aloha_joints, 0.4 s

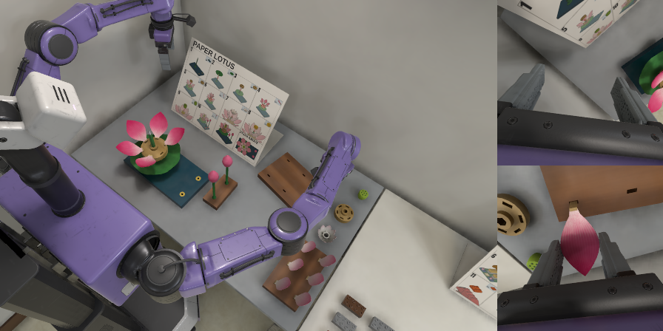R joints 91 37 81 45 -60 -91 47, 683 -395 77, 15 -4 -99, 21 98 -1, 51. L joints 137 11 12 60 12 -95 160, 620 276 258, -1 0 -100, -80 -59 0, 94. Torso joints 641. Base. Camera -4 -458 1085, 46 26 -85, 59 -80 7
[2.384, 0.191, 0.211, 1.041, 0.208, -1.650, 2.786, 1.00, 1.584, 0.652, 1.406, 0.785, -1.044, -1.582, 0.819, 0.54, 0.641, 0.000, 0.000, 0.000]

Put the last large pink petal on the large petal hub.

[2.383, 0.191, 0.211, 1.040, 0.209, -1.652, 2.787, 1.00, 1.653, 0.748, 1.475, 0.975, -0.976, -1.701, 0.434, 0.53, 0.641, 0.000, 0.000, 0.000]
